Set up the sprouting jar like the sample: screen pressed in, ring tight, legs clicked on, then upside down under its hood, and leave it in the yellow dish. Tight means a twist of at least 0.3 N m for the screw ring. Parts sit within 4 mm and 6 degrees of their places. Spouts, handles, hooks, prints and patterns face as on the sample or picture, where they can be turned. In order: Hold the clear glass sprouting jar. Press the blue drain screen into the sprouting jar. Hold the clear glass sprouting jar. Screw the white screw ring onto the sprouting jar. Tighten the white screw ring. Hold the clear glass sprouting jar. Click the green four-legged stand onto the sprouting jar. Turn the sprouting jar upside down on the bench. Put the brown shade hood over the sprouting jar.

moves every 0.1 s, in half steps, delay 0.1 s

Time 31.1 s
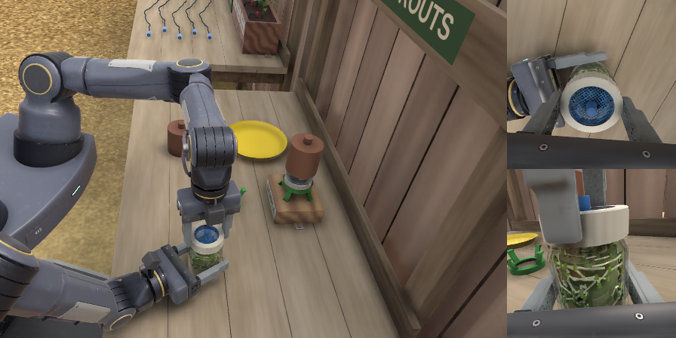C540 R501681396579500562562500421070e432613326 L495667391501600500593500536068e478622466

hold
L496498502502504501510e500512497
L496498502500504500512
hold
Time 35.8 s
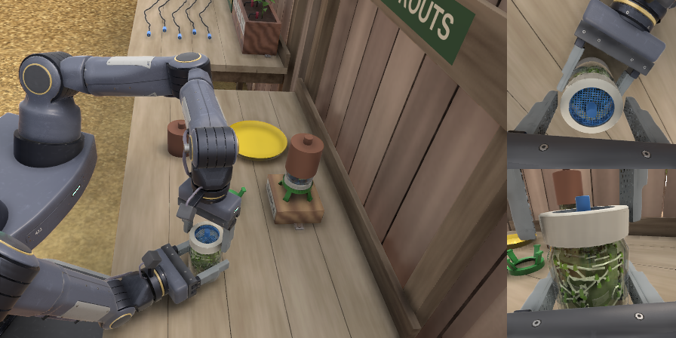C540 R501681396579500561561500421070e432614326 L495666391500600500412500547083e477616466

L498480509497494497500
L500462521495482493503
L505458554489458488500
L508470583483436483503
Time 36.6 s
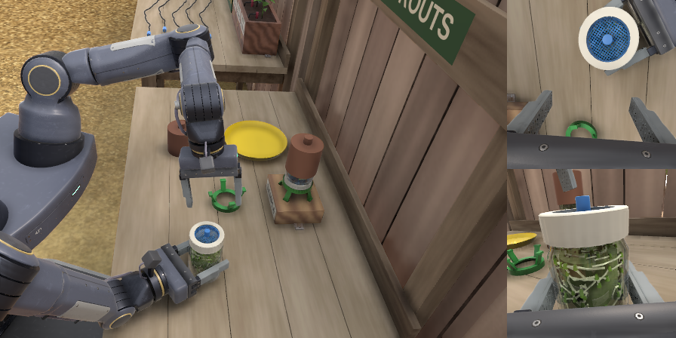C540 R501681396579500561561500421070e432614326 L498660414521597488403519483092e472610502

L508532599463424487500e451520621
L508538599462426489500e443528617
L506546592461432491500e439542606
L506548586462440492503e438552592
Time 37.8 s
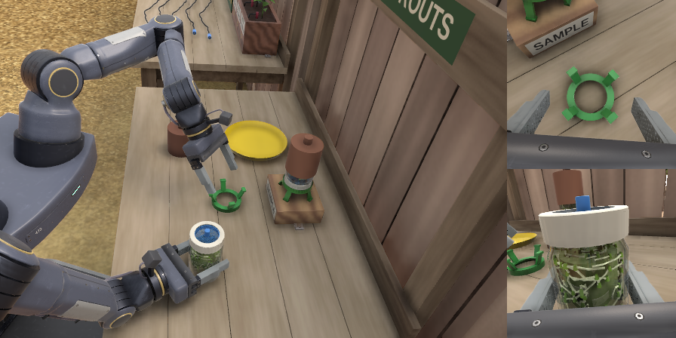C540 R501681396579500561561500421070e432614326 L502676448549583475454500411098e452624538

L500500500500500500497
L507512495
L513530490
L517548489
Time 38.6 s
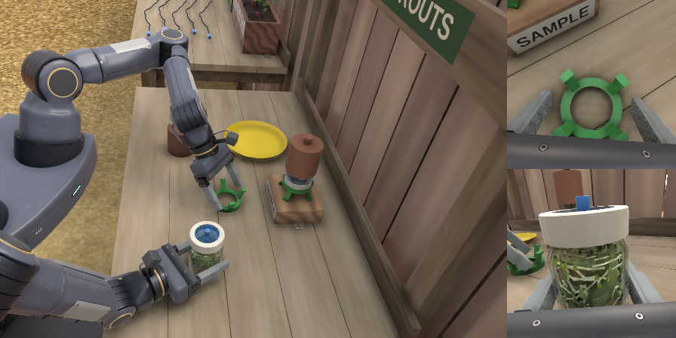C540 R501681396579500561561500421070e432614326 L507690445549584475454500411094e456634535

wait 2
L498498499500500500460
L498498499500500500460
L497498500500500500460
hold
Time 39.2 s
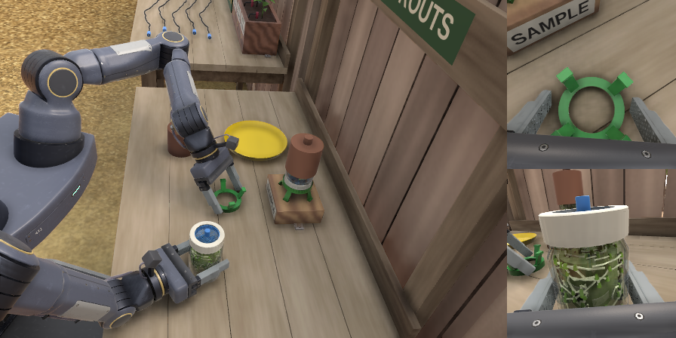C540 R501681396579500561561500421070e432614326 L507691445549584475454500411093e456634535

L497498500500500500460
L498498499500500500490
L498496499500500500490
L497478497500500500490
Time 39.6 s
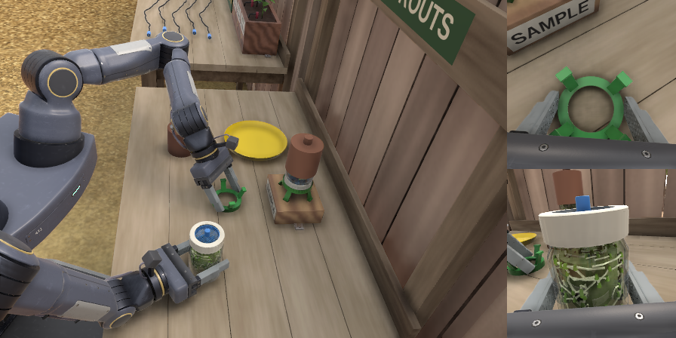C540 R501681396579500561561500421070e432614326 L507691445548584475454500411077e456634535

L498454493500502500500
L496430481500508500500
L493412465500512500500e513452485
L490408450501518498500e520454473
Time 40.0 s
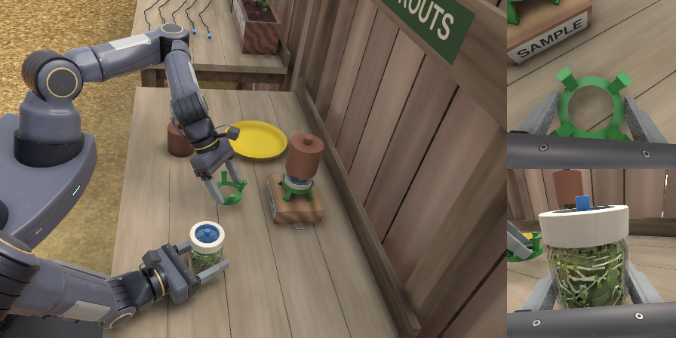C540 R501681396579500561561500421070e432614326 L506678442547584472450500414077e457626533

L488414437500522500500e527460462
L485422425500526500500e532464453
L483432415498530499500e534472447
L482444406498534499500e537482440
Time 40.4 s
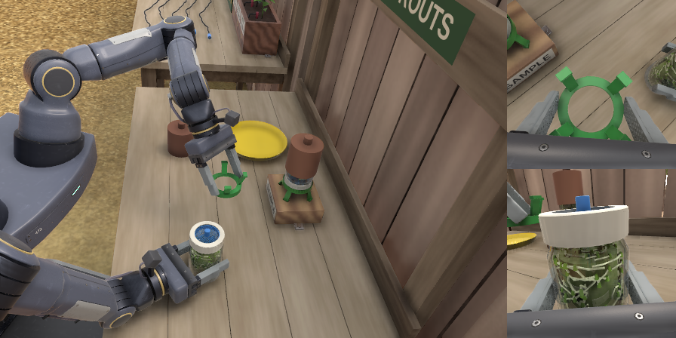C540 R501681396579500561561500421070e432614326 L503662426542584464435500424077e463618524

L482452404500534500500e540488431
L480462399500536500500e540498424
L479474398500536500500e538504424
L479488398498536499500e535512422
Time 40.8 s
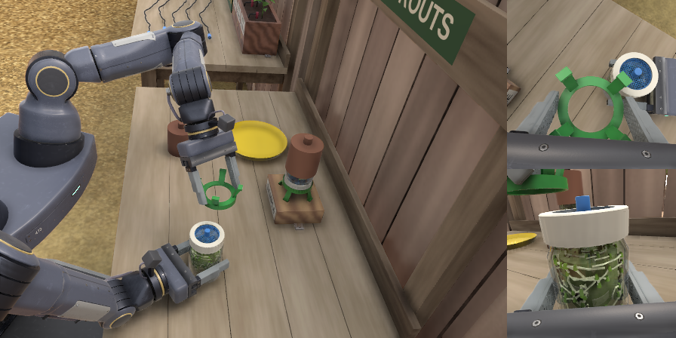C540 R501681396579500561561500421070e432614326 L500655408532584456419500441077e469616513

L479500404498534499500e530518424
L486514430500526500500
L489520460500516500500
L494516482
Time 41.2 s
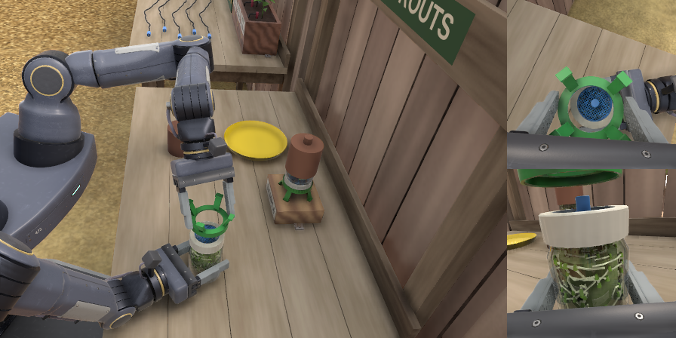C540 R501681396579500561561500421070e432613326 L497657390522584450408500460077e476620496

L498506493498502499500
L498500499
hold
hold
hold
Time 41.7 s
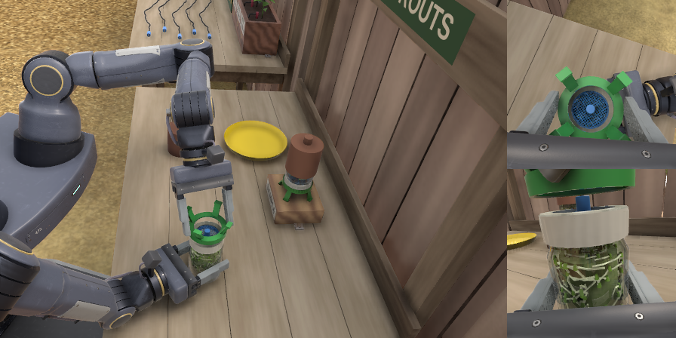C540 R501681396579500561561500421070e432614326 L496658389522584449408500461077e476620496

L499506502
L497514503
L497516503
L497516500
L497516500
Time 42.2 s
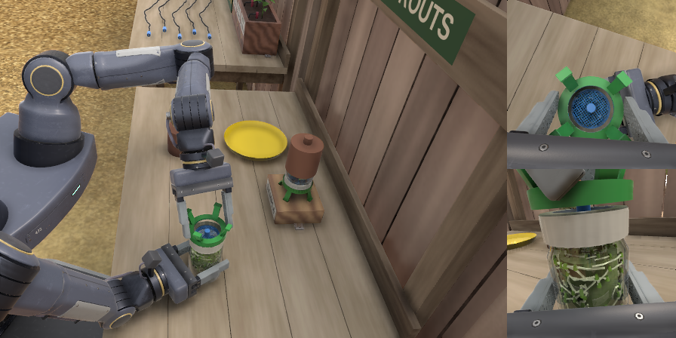C540 R501681396579500561561500421070e432614326 L496660389522583449408501461077e476622496

L497514500
L499506502
L499504502
L499504502500500500500
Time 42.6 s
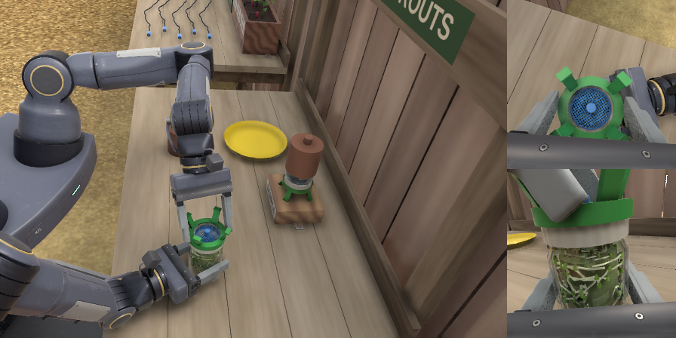C540 R501681396579500561561500421070e432614326 L496662389521583449408500461077e476623496

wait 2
L499508502
L499514502
L499518502
L499522502
L499524502
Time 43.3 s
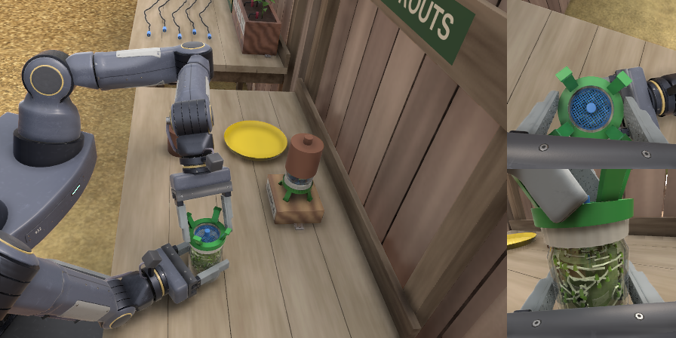C540 R501681396579500561561500421070e433614326 L496662389522583448408500461077e476623497

hold
hold
L499528502
L499532502
L499534502
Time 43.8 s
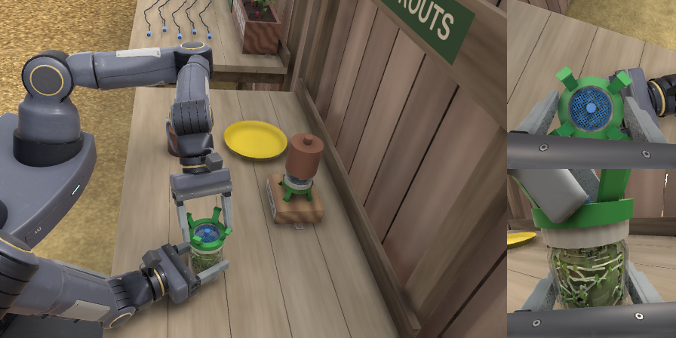C540 R501681396579501561561500421070e433613326 L496663389522582448408500461077e476623497

L499536502e504526493
L499536502e504524493
Le502514494
hold
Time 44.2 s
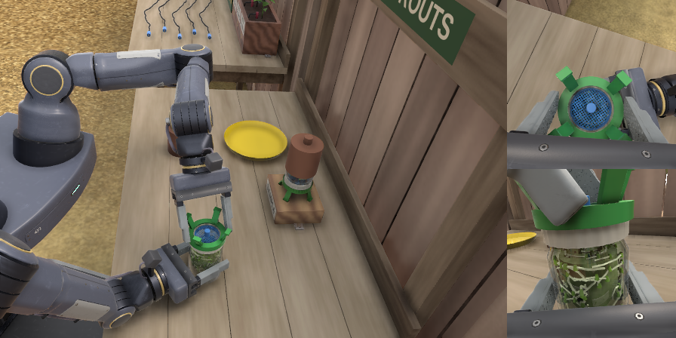C540 R501681396579501561561500421070e433613326 L496663389522582447408500461077e476625497

hold
L499518502506500502510
L499502502506500502514
L499498502
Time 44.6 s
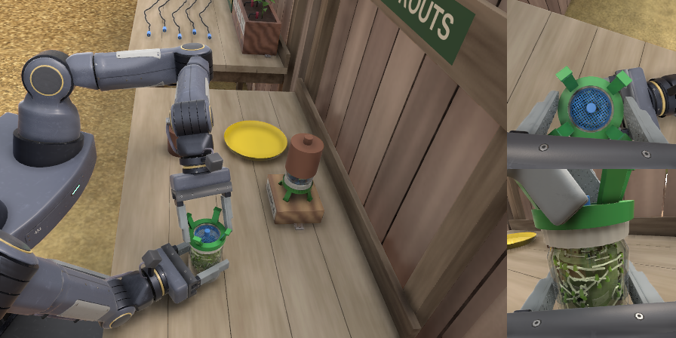C540 R501681396579501561561500421070e432613326 L496663389522583448408500462077e476624497

hold
hold
hold
hold
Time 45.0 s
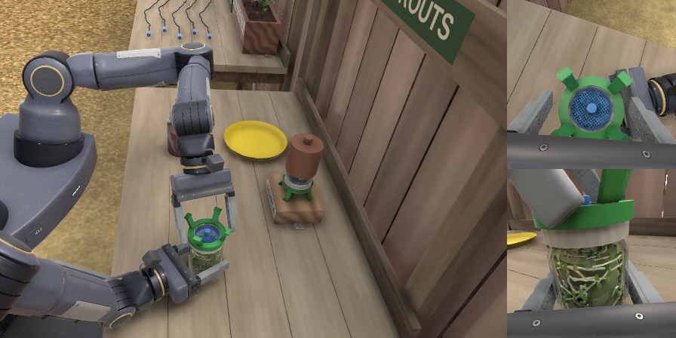C540 R501681396579500561561500421070e432613326 L496663389521583449408500461091e476623496

L496494502
L491478514
L487458525
L482434543e487474531
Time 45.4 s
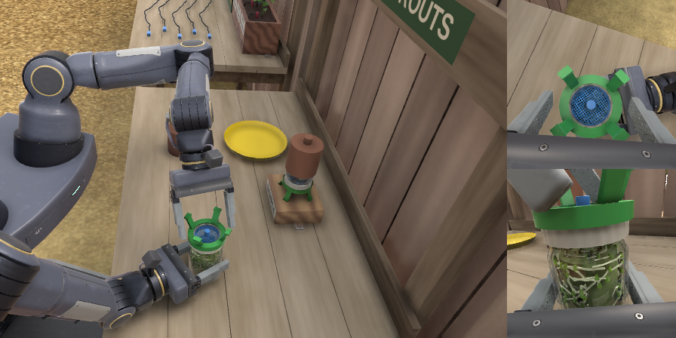C540 R501681396579500561561500421070e432613326 L495660391521583449408500462091e476622497

R499496502 L477418552500500500497
R499484504497500497500 L473420569498498499497
R501464514492498494500 L470434582496494499500
R510444537477496481500 L470454595496492499500e454488589
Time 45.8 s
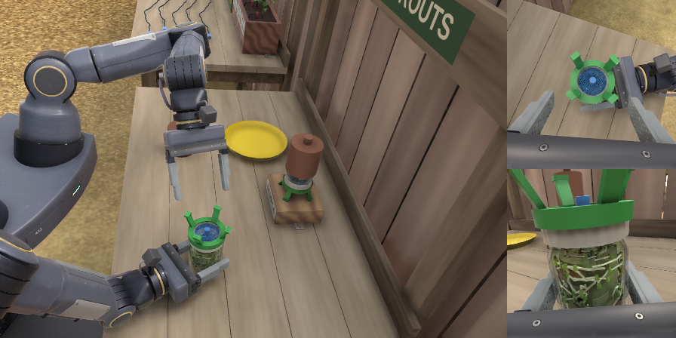C540 R502678397579500562562497421070e432611327 L490642405523583448409500460088e469613511

R519430561463496469500 L469472602494492498497e446506595
R524434580453496460500 L471488599494492498500e441518594
R524448586450494457500 L472498592494492498500e439526587
R523460587448494456500 L476504584494492498500
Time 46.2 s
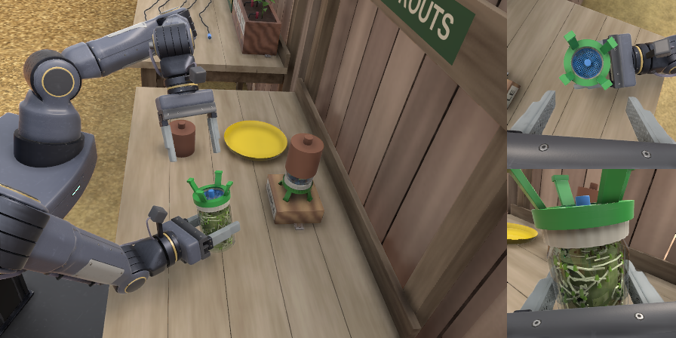C540 R507665412576500565558457431070e436600338 L485639426528580447411500454085e457615531

R523466587449494455500 L477508580494492498496
R522470589448494453500 L478510576496494499500
R522474589449494452500 L479510571497494497500
R519478589451494453500 L479512568497494497500e433542551
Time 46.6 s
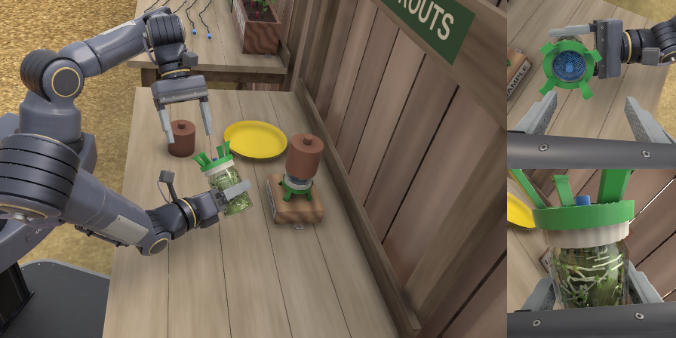C540 R512659431573500568540419457070e441595355 L481641442532577445414500450081e443622545

R519480592451494453500 L479514568497492497496e430550548
R518480591452494452500 L480514567494492498500
R518482591452494452500 L481514565497494497500
R519484592452494449500 L481516563497494497500
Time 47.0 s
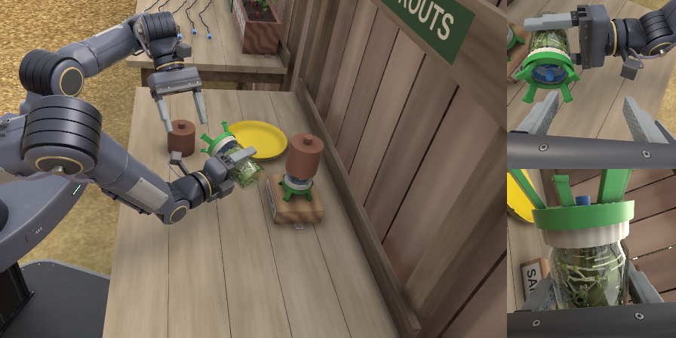C540 R516656448571500571513402487070e444593369 L477643455536575444416500446077e431630553

R518486594452494449500 L481518563497494497497
R515488594452494449500 L481518563495494496500
R514488595453494447500 L482518561495494496500e424558509
R514490595454494449500 L482520558497494497500e428558505
